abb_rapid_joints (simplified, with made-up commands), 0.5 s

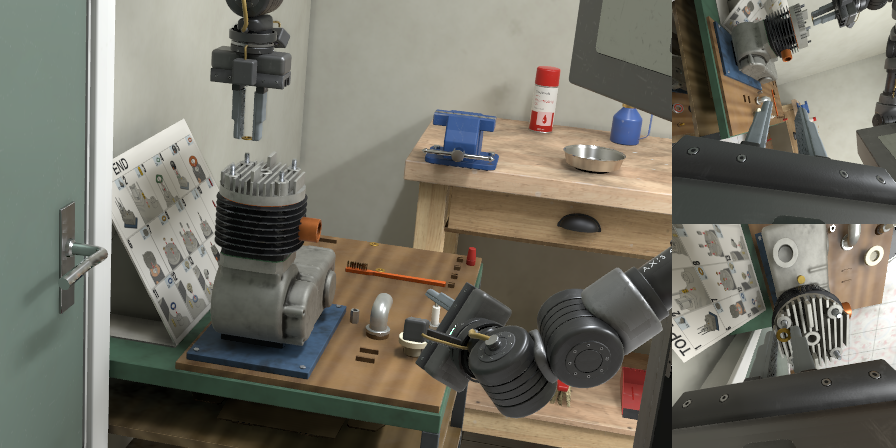R joints 105 14 -126 66 -66 26 -95, 645 -223 1147, 0 0 -100, -85 53 0, 18. L joints 55 45 -96 64 3 67 -69, 537 224 1031, 1 -100 -9, -53 -8 84, 30. Torso joints 932. Base. Camera 1110 1360 1542, -35 -89 -31, -94 34 8
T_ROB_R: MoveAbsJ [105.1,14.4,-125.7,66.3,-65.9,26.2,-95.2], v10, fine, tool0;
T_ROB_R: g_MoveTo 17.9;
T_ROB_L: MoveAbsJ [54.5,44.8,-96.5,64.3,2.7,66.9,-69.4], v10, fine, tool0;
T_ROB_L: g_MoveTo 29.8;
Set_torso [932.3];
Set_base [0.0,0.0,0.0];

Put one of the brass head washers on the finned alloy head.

T_ROB_R: MoveAbsJ [104.4,14.5,-125.7,66.3,-65.3,25.5,-94.9], v10, fine, tool0;
T_ROB_R: g_MoveTo 12.7;
T_ROB_L: MoveAbsJ [54.5,44.7,-96.5,64.3,2.7,67.0,-69.5], v10, fine, tool0;
